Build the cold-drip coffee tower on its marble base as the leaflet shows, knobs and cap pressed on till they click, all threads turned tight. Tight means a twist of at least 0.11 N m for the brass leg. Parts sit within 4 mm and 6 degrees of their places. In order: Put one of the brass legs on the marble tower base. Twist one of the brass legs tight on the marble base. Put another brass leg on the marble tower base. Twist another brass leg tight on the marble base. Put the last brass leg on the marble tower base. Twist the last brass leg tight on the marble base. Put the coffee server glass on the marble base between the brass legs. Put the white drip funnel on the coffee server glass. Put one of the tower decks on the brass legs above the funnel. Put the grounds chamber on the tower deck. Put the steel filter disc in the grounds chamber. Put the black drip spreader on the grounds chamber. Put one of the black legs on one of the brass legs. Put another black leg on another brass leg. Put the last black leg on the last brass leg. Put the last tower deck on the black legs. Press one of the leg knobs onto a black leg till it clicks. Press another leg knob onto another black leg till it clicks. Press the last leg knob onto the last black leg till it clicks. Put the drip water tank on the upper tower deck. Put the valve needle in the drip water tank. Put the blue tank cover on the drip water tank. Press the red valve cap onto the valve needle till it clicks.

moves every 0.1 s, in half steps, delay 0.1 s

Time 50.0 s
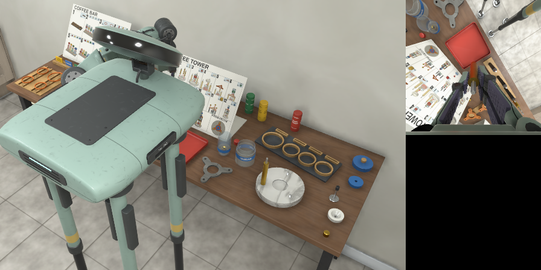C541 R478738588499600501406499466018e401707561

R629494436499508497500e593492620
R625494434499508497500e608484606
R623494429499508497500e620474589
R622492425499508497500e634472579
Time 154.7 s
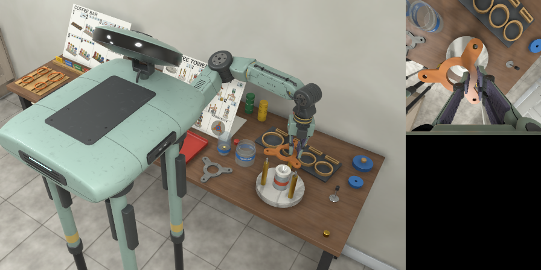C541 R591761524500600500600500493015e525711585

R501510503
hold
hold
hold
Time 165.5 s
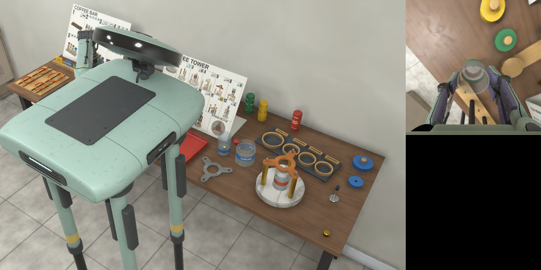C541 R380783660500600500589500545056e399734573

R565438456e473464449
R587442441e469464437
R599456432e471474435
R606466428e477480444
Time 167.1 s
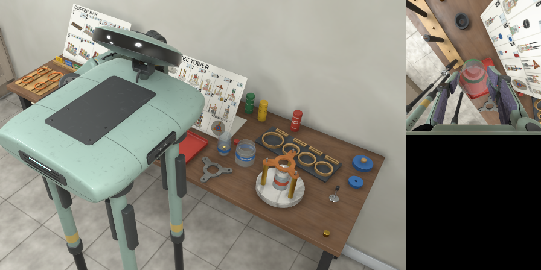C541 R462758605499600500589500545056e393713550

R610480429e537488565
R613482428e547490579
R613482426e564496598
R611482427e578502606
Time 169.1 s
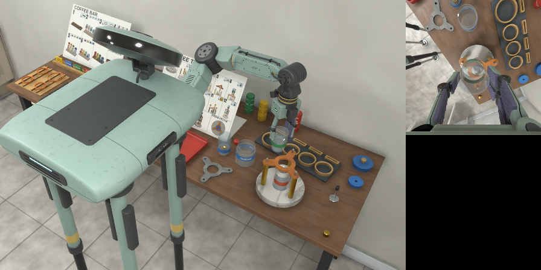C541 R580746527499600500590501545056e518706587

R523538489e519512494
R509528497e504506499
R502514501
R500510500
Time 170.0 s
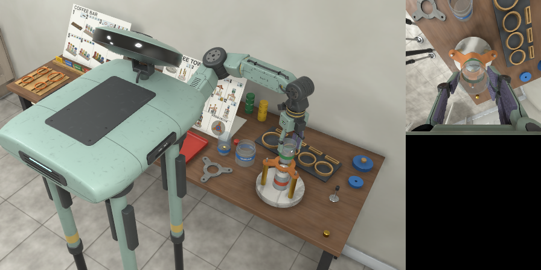C541 R584754525500600500589500545056e520709587

R498508499
R498510499
R500510500
R500510500
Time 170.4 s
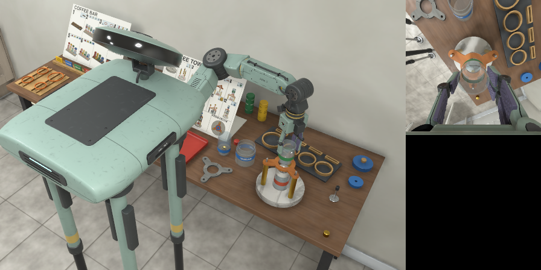C541 R584756525500600500589500545056e520709587

R500510500
R499512502
R499512502
R500512500
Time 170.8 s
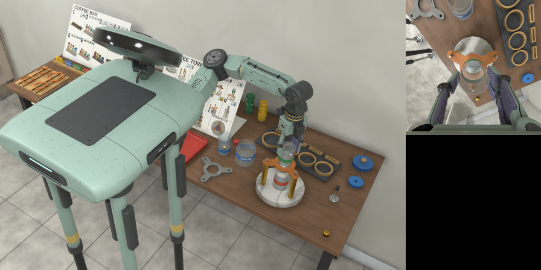C541 R584759525500600500589500545056e520711588

R500510500
R500510500
R500510500
R500512500
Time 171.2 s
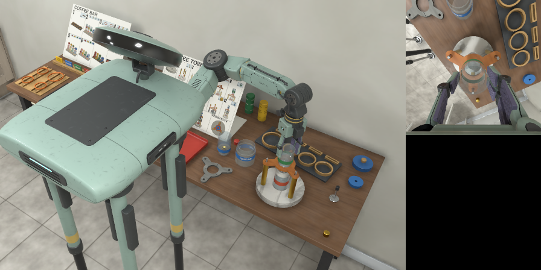C541 R584761525500600500589500545056e520712589

R500510500
R500510500
R500510500
R500510500e500498500
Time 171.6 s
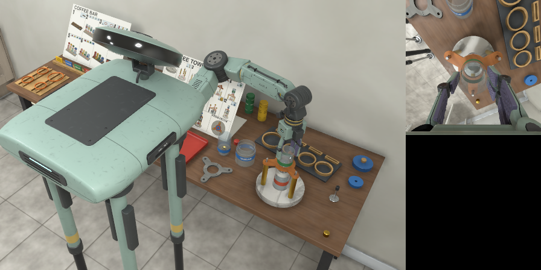C541 R584764525500600500589500545056e521714589

R500506500
hold
hold
hold
R500500500500500500511
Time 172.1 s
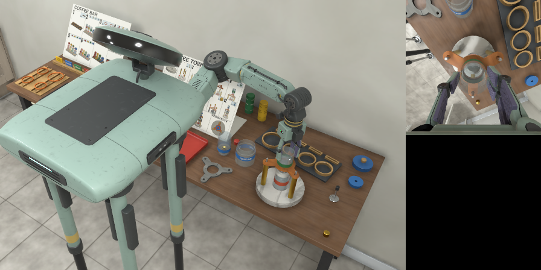C541 R584765525500600500589500545056e521713589

hold
hold
hold
hold
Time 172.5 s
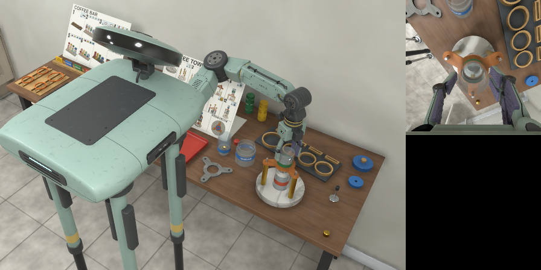C541 R584765525500600500589500545068e521713589

hold
R500494500
R500482500
R501466498
R503450499
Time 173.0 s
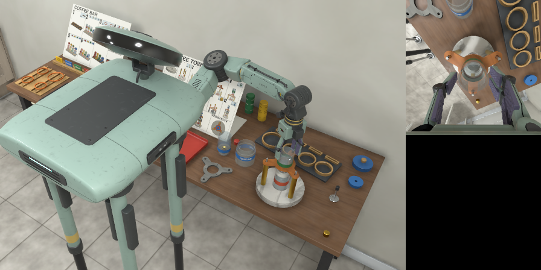C541 R584762525500600500589500545068e520713589

R511448497e504474482
R527460494
R553478488500500500464
R578498482
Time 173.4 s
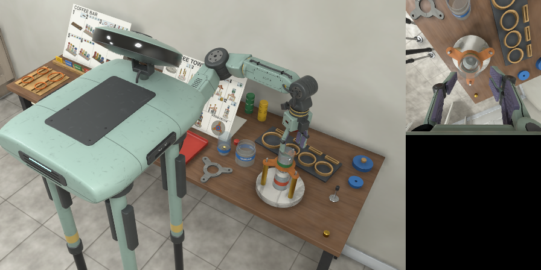C541 R590752523500600499589500545067e524708584

R594514479e565510446
R598522478e567514440
R598530478e565522439
R600538479e564528435
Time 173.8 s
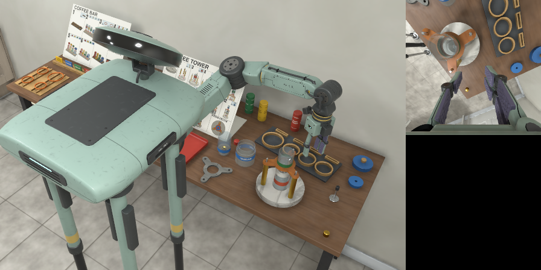C541 R608755519499600499589501545043e535710574

R596548479e560532434
R587558481e553538437
R575570483e546544446
R561582487e537546458
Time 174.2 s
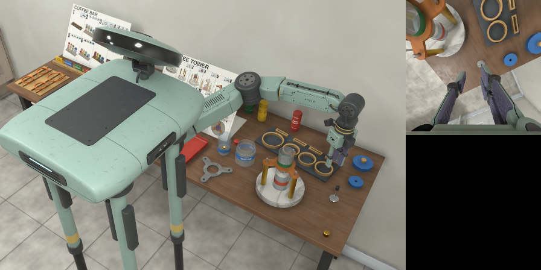C541 R627766515499600499589501545032e548718560

R543582491e525544475
R525574496e516540491
R511558497e508530501
R504536499501500498500e503516503
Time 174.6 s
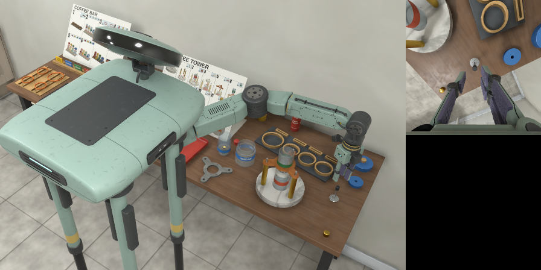C541 R635782513500600500589501545032e554727553

R502522501e501508503
R500512500
R500508500
hold
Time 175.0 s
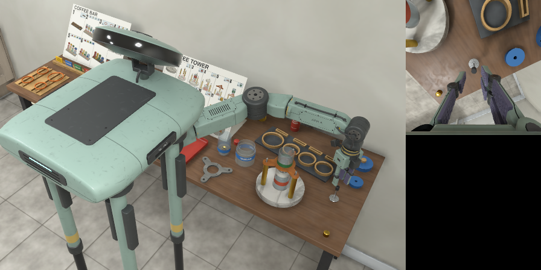C541 R635787513500600500589500545032e554730554

hold
hold
R500506500
R500512500
R502522501
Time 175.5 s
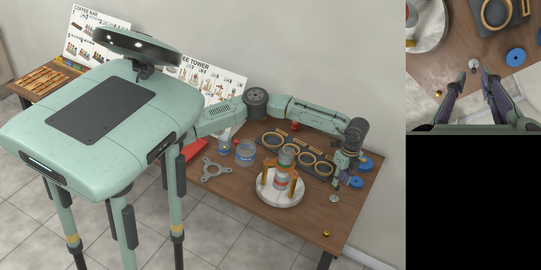C541 R635788513500600500589500545032e555730554

R502526501
R502522501
R502514501500500500476
R500508500
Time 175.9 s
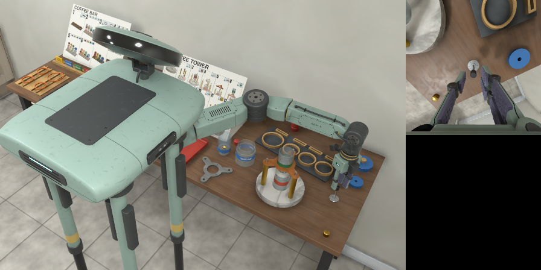C541 R636792513500600500589500545031e555733554

R500506500
R500502500
hold
hold
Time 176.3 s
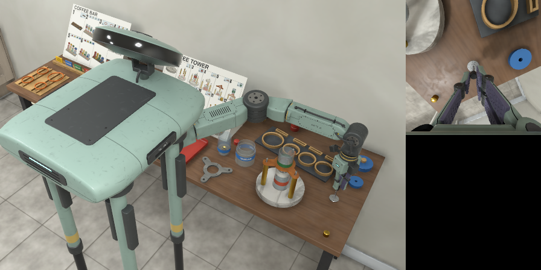C541 R636793513500600500589500545013e555733554

hold
hold
R500486500500500500504
R500470500
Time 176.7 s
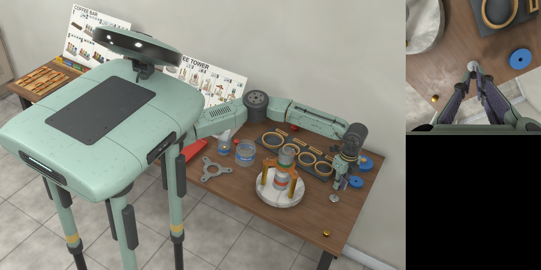C541 R636792513500600500589500545012e555733554

R500464500
R500468500
R500480500e497484497
hold
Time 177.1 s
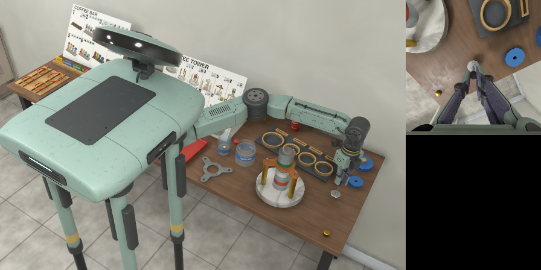C541 R636786513500600500589500545012e555731553

hold
R500500500
R500498500
R500488500
R498474499
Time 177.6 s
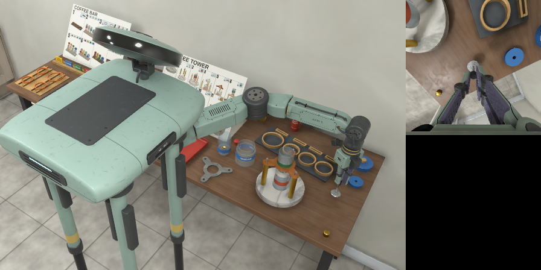C541 R636785513500600500589500545012e555729553

R496448501
R493426502
R489408503e490454492
R482402504e487446494
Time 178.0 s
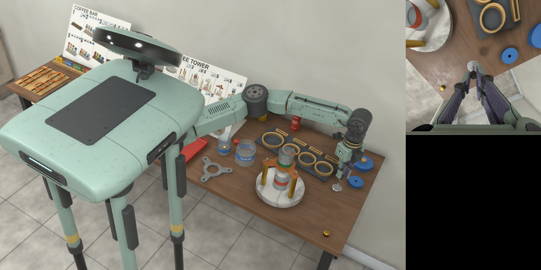C541 R635775513500600500589500545012e554725553

R471400505e480448504
R461408508e477452513
R449416513
R436424514
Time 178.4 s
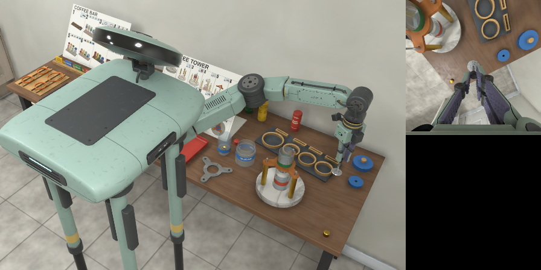C541 R629754515501600500589499545012e550714554

R423440516
R411454519e444464561
R406468521e439470564
R401476524e434476564
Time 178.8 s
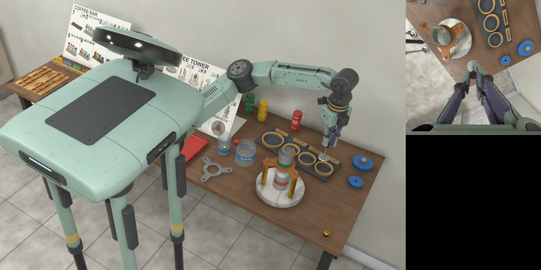C541 R613741518501600500589499545012e540706565

R402484522e435484561
R409488520e440488552
R422494518e447494544
R441502514e459500533
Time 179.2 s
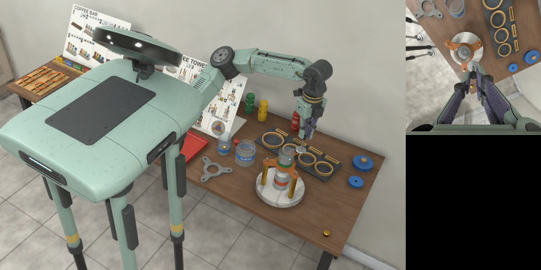C541 R592737523501600500589499545012e525701578

R463512509
R482514502
R496514501
R500510500
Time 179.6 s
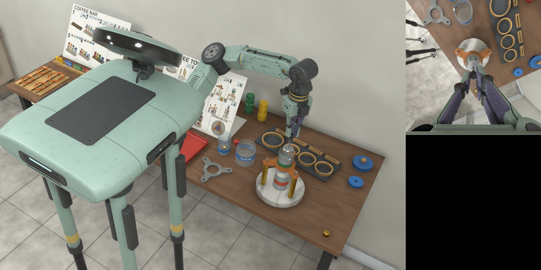C541 R584738525500600500589500545012e519702583

hold
hold
hold
R500512500
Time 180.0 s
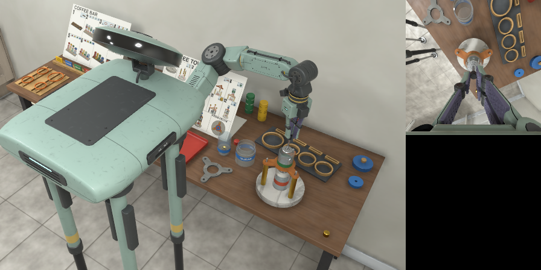C541 R584739525500600500589500545012e519702584

R499528502
R499544502
R500550500e500518513
R500554500e498516512
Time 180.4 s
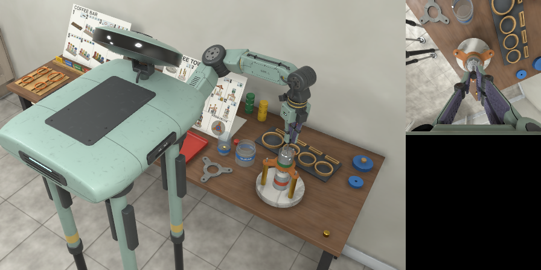C541 R584748525500600500590500545012e520706586

R500552500
R500540500
R500526500
R500516500
